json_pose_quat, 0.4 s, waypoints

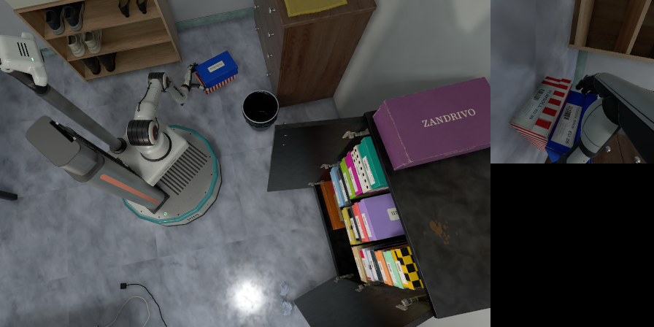R 684 337 112, 81 -32 -49, 37 93 0, 136, tips 21 -34 164, 30 166 165, 5 167 166, -18 168 161, -40 165 133. Base. Camera -12 -738 1987, 19 21 -96, 63 -78 -5
{"arm": {"position": [0.684, 0.337, 0.112], "rotation": [0.496, 0.162, 0.848, -0.096], "gripper": 0.136, "thumb": [0.021, -0.034, 0.164], "index": [0.030, 0.166, 0.165], "middle": [0.005, 0.167, 0.166], "ring": [-0.018, 0.168, 0.161], "little": [-0.040, 0.165, 0.133]}, "base": [0.000, 0.000, 0.000]}

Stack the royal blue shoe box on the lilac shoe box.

{"arm": {"position": [0.695, 0.331, 0.112], "rotation": [0.491, 0.165, 0.850, -0.097], "thumb": [0.021, -0.029, 0.167], "index": [0.030, 0.161, 0.170], "middle": [0.005, 0.162, 0.170], "ring": [-0.018, 0.163, 0.165], "little": [-0.040, 0.159, 0.138]}, "base": [0.000, -0.001, 0.000]}
